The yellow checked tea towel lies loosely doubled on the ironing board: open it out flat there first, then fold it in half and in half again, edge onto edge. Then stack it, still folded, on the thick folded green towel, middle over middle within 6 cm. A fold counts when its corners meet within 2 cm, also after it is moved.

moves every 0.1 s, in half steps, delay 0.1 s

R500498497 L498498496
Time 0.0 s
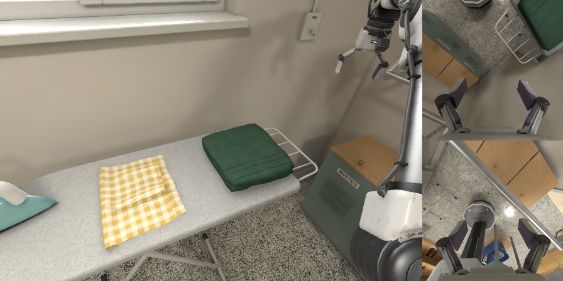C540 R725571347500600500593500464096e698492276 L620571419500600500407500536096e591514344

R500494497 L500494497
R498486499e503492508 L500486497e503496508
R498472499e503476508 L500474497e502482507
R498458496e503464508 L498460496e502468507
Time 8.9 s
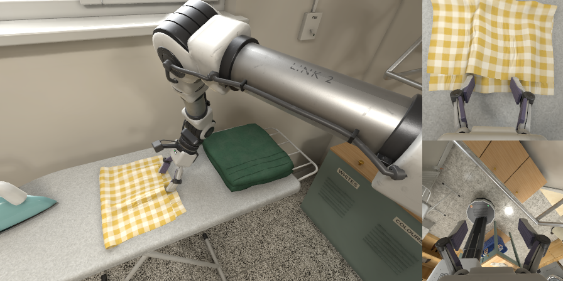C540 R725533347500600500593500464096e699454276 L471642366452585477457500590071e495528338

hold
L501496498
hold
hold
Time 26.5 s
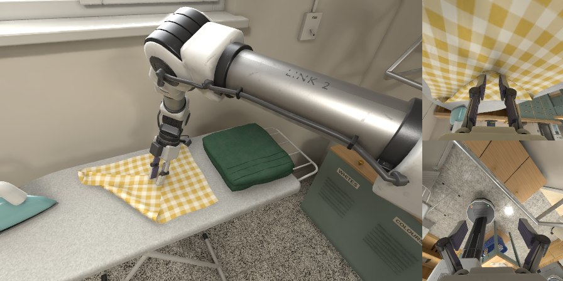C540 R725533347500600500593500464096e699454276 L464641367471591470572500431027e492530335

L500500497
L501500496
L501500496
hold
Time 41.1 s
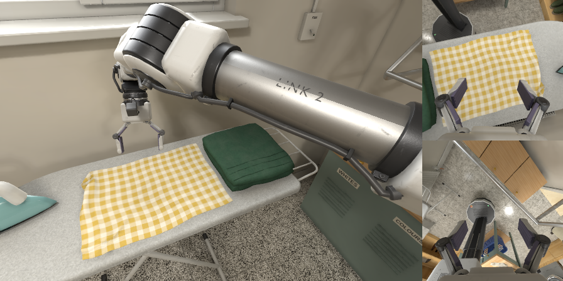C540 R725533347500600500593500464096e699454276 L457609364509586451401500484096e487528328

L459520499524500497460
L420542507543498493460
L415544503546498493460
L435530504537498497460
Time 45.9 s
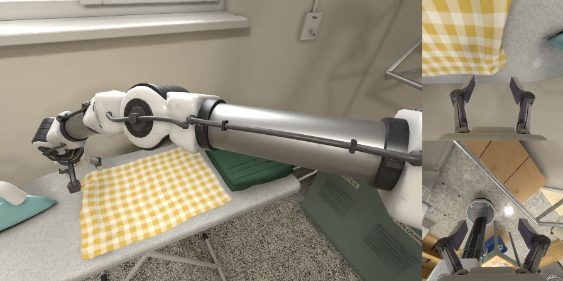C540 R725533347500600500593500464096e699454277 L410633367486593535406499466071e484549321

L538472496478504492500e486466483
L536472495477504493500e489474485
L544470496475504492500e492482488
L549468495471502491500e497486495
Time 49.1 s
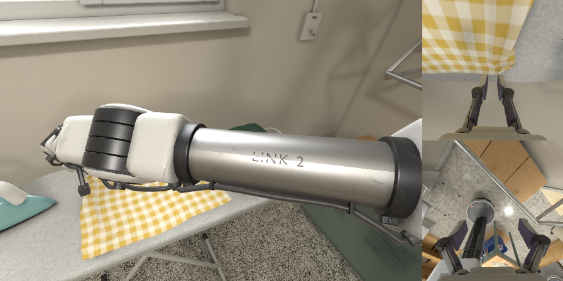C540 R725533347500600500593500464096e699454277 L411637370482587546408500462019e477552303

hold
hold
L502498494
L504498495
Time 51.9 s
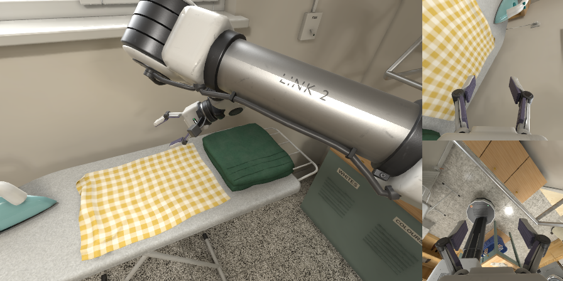C540 R725533347500600500593500464096e699454276 L473605379416555500447419525068e488523328

L500498494
hold
hold
hold
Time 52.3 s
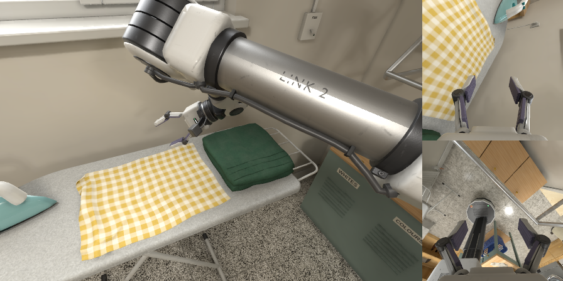C540 R725533347500600500593500464096e699454277 L473605379416555500447419526068e488523328

hold
L498498496
L495500496
hold
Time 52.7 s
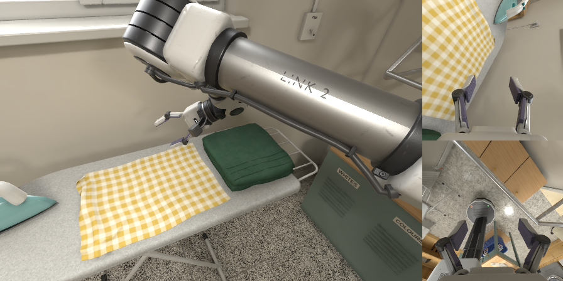C540 R725533347500600500593500464096e699454276 L473605379417555500447419526068e488523328

hold
hold
L509510514488520492460
L516528530475538483500
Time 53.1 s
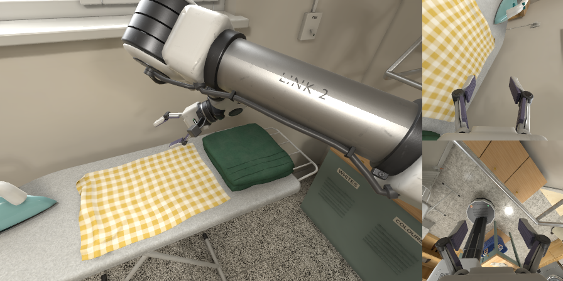C540 R725533347500600500593500464096e699454277 L472605379417555499447419526068e488523328

L520536538467548477500
L520536538467550474500
L521534537470550471500
L521534534471548472500
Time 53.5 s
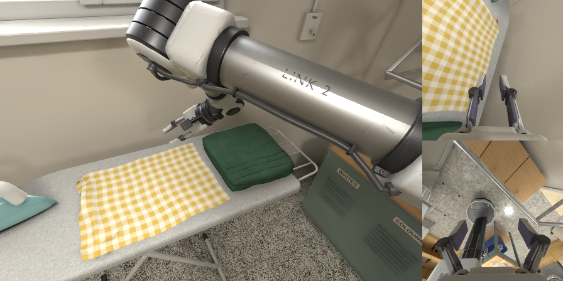C540 R725533347500600500593500464096e699454277 L476612386427567510449436557028e489522329

L519532533472550471500
L519532533474550472500
L521532531475550471500
L521532531472550471500
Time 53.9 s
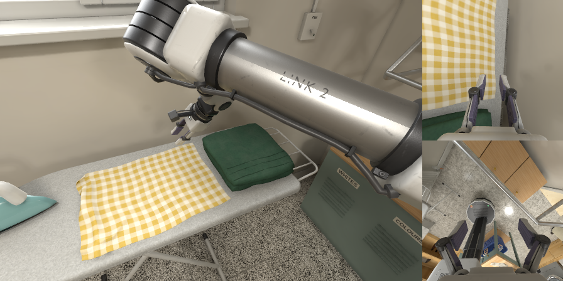C540 R725533347500600500593500464096e699454276 L480620394446583517463459583028e488522329

L519530530472550471500
L519528530475550471500
L518526529477550472500
L516526527475550473500
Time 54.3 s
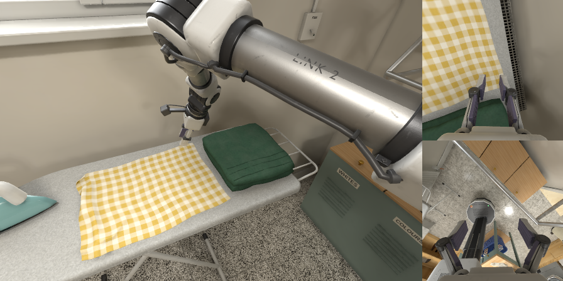C540 R725533347500600500593500464096e699454276 L483627401470594514489482598028e496520337

L517528526477548475500
L519530524478544476500
L517532517486532483500
L513534509494518489500
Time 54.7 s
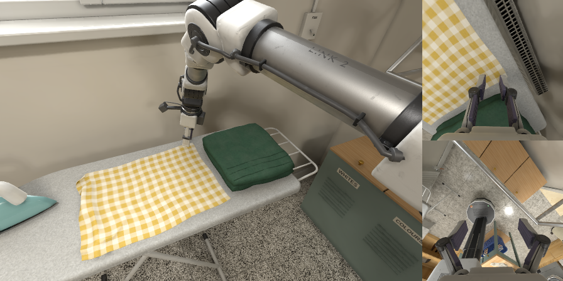C540 R725533347500600500593500464096e699454276 L486634407490599504520499598028e508525350

L508536499
L504534495
L502522494501500498500
hold
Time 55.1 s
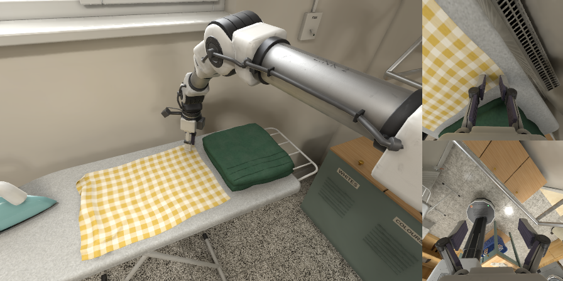C540 R725533347500600500593500464096e699454276 L487642408495600501528501596028e514533355

L501506496
hold
hold
L501506496500500500490
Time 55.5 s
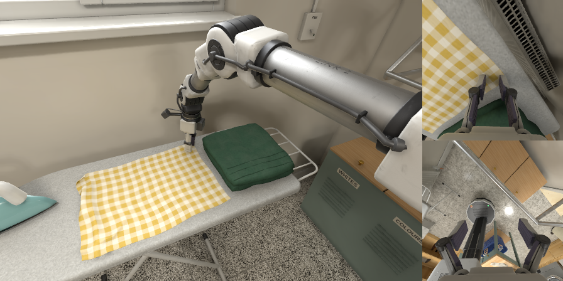C540 R725533347500600500593500464096e699454277 L487642408496600501528500596028e515534355

L501506496500500500490
L501506496500500500490
hold
hold
L501506496500500500490
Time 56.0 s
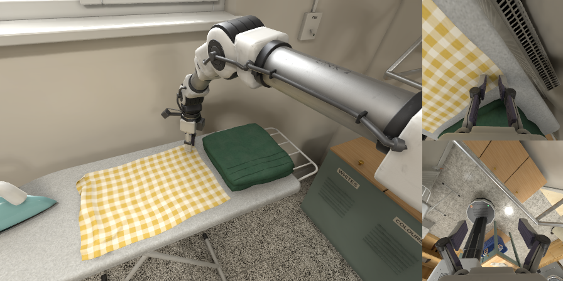C540 R725533347500600500593500464096e699454277 L487642409496600502528500596019e515534355

L501506493500498500491
L501506493499498502492
L501506493499500502495
hold
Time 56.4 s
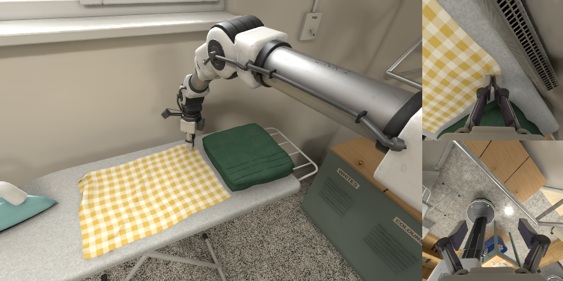C540 R725533347500600500593500464096e699454277 L488642409496600501528500596003e515534355

hold
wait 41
L503480487497488503500
L506452478496476507500
L513428464495466512500
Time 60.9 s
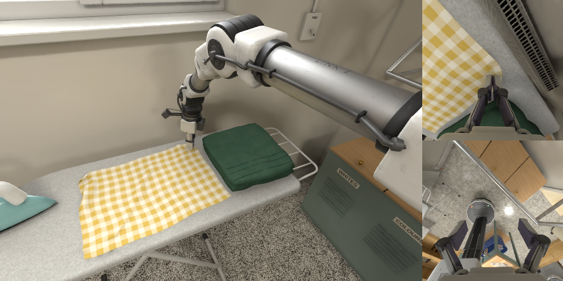C540 R725533347500600500593500464096e699454276 L488641408495600500526501597002e514533355

L522420445494460513500
L529418427493454515500
L534426415491448516500
L539448404490448518500
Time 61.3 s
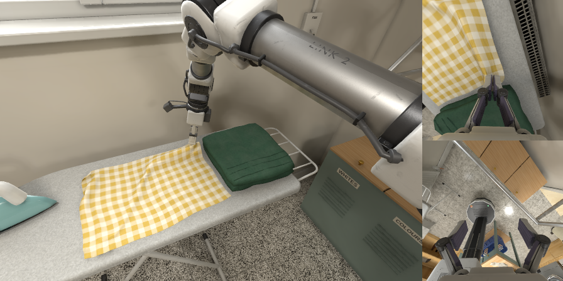C540 R725533347500600500593500464096e699454276 L491627399487599495499505600002e503518344

L542470396490448518500
L545488393491448519500
L545502393491448519500
L546524402493450518500
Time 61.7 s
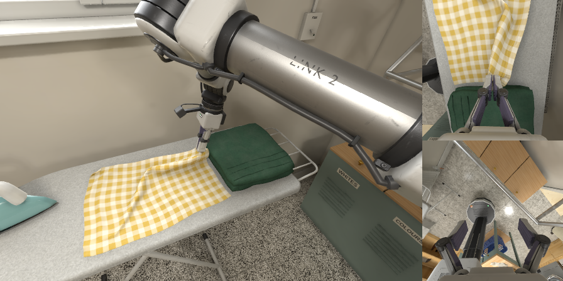C540 R725533347500600500593500464096e699454277 L500620380479596484463508593002e491518330

L545544415498452514500
L542558430501454511500
L537562445503460508500
L531558458505466504500
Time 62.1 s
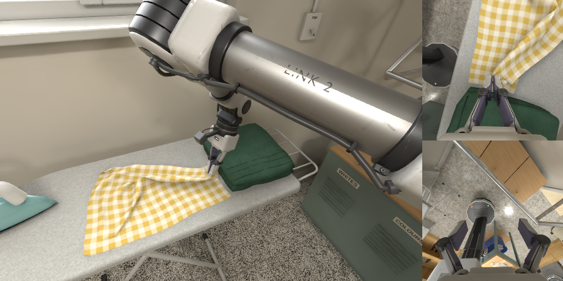C540 R725533347500600500593500464096e699454277 L508628363476594475434503575002e491520332

L526548467504474501500
L516526479503484500500
hold
L501498496
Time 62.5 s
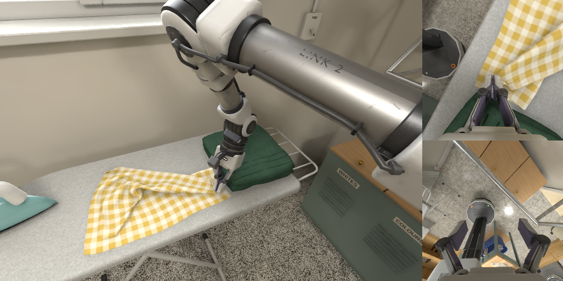C540 R725533347500600500593500464096e699454276 L513639357478594472421500561002e499520341

hold
hold
hold
hold
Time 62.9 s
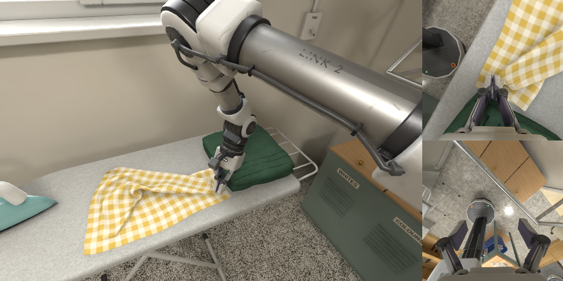C540 R725533347500600500593500464096e699454276 L513639357479594472420500560002e499520340

L501496498
hold
L501498498
hold
hold
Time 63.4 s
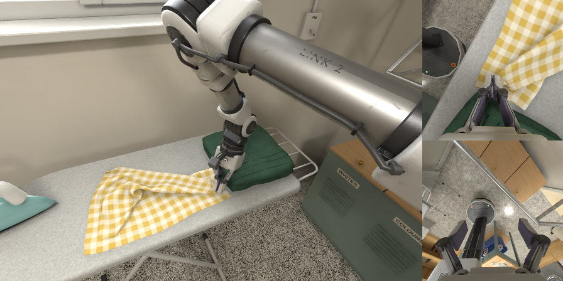C540 R725533347500600500593500464096e699454276 L514639357479594472420500560002e499520341

L500496497
hold
L500496497500500500532
hold
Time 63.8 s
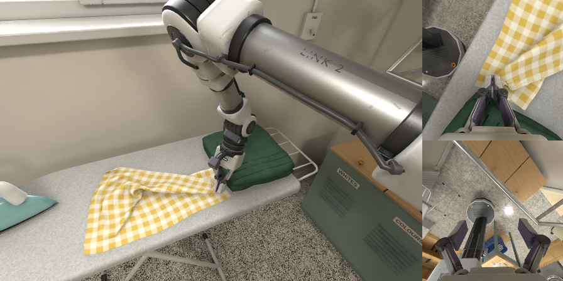C540 R725533347500600500593500464096e699454276 L513639357479594472420500561002e499520341

hold
hold
L501498496
hold
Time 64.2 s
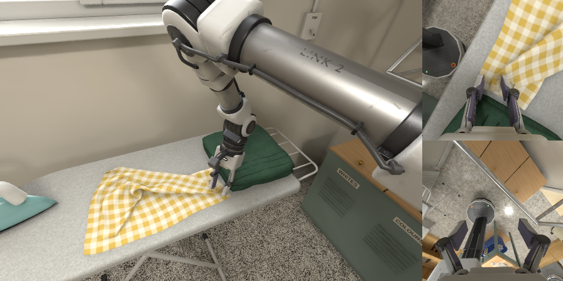C540 R725533347500600500593500464096e699454276 L513639357479594472420500561034e499520341

L504478495499490502500
L509444492496474502500
L493424499492458503500
L457426516489446504500
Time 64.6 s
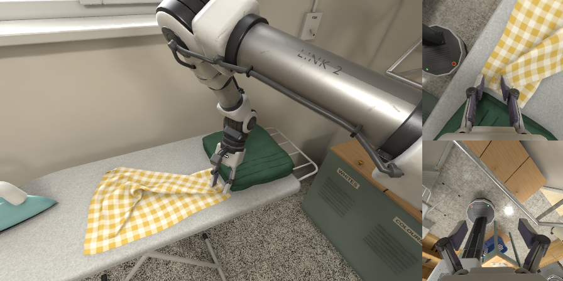C540 R725533347500600500593500464096e699454276 L514634357481593470416500554034e495520337

L424438532488442505500
L408448539490442505500
L402452542493444505500
L401452538497444503500
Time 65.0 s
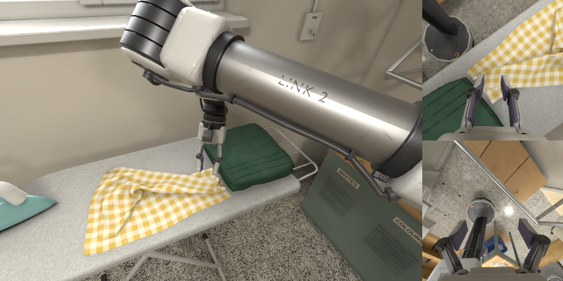C540 R725533347500600500593500464096e699454276 L502621363493590458402501518034e487524326

L400448535499444504500
L397448533499444504500
L400450532499446504500
L406454532499450504500
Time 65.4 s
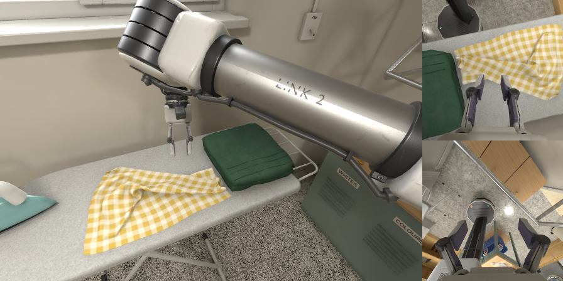C540 R725533347500600500593500464096e699454276 L481612371510590456402500478034e487524327

L423460531500458506500
L455474522502476504500
hold
hold
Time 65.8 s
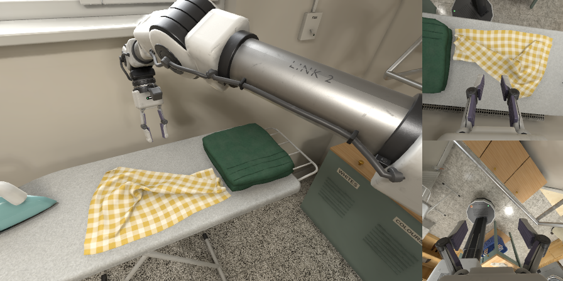C540 R725533348500600500593500464096e699454276 L465605378520590460413498452034e495526338

hold
hold
hold
hold
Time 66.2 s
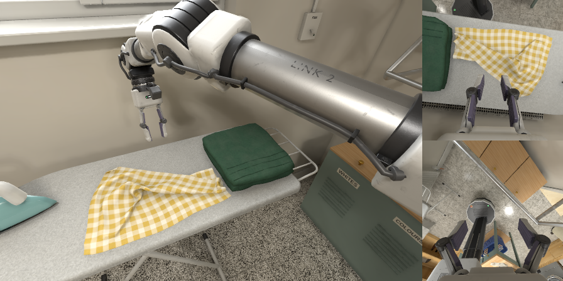C540 R725533347500600500593500464096e699454276 L465605378520590461413498452034e495526338

L504496493
hold
hold
hold
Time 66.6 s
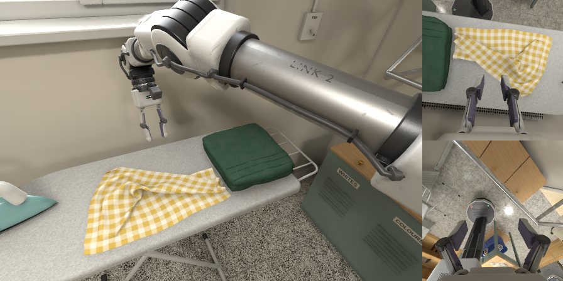C540 R725533347500600500593500464096e699454276 L465605378520590461412498452034e495526337

hold
L482514493504478514473
L462530488508456528500
L451538484512446535500
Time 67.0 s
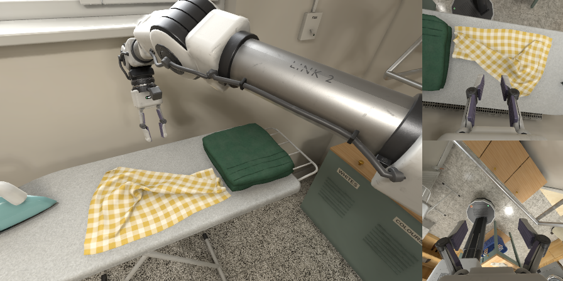C540 R725533347500600500593500464096e699454276 L464606377519591462415496447034e494526337

L448538484514446536500
L449538485514446536500
L452538488511448536500
L452538488511448536500
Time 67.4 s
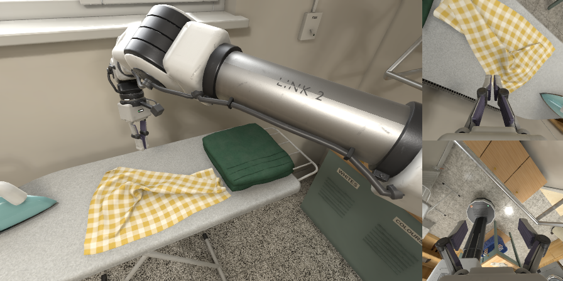C540 R725533347500600500593500464096e699454276 L453615375508597475444484419004e487529327

L451536486513446537500
L452536485513446537500
L451536484514448539500
L452534482514450539500
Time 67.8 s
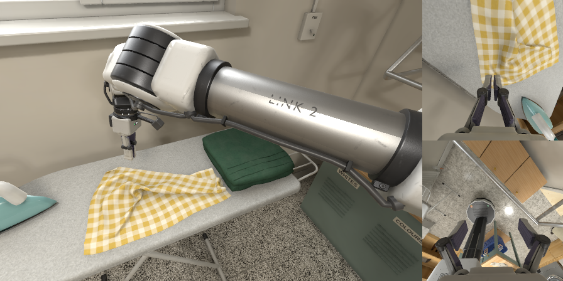C540 R725533347500600500593500464096e699454277 L443623373491598482484481403004e484533322

L452534482517450539500
L452532482517450539500
L456530483517452536500
L474518488512470523500
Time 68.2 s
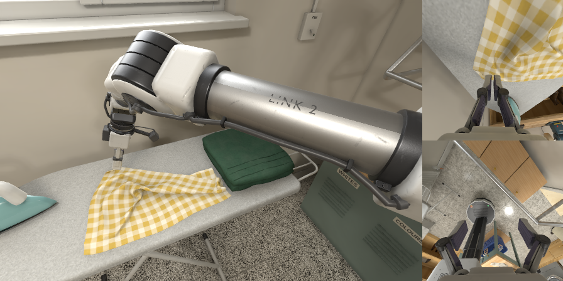C540 R725533347500600500593500464096e699454277 L432631370471595486523492403004e484535324

hold
hold
hold
hold
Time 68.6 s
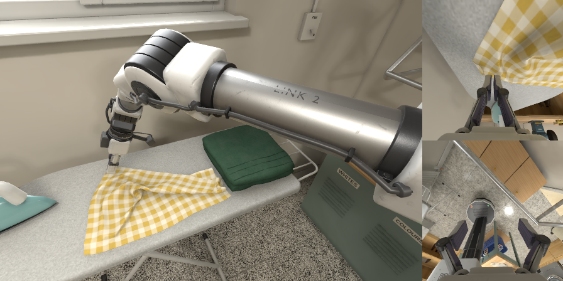C540 R725533347500600500593500464096e699454276 L429634370464592486536500407004e486535327

hold
hold
L504494495
hold
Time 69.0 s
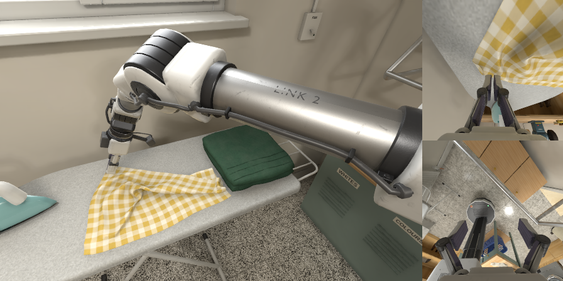C540 R725533347500600500593500464096e699454277 L429634369464592486536500407004e486535327

hold
L504494495
hold
hold
L497512497503500503500
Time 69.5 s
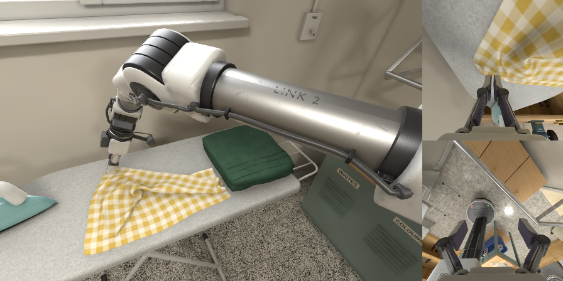C540 R725533347500600500593500464096e699454276 L429634369464592486536500407004e486535327

L492526501507498504500
L493532499
L498526499
L503514497
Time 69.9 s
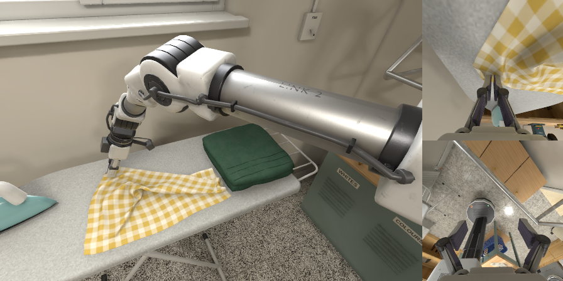C540 R725533347500600500593500464096e699454277 L427639370462592488537503407004e490538332

L504502495
hold
hold
hold
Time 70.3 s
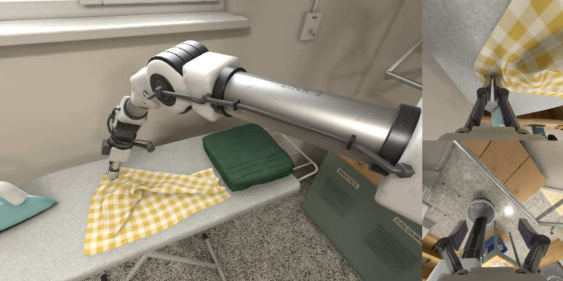C540 R725533347500600500593500464096e699454276 L427641370462592488537503407004e492540334

L496494505499500502537
L494496513
L494498519499500502500
L498500514497500500500
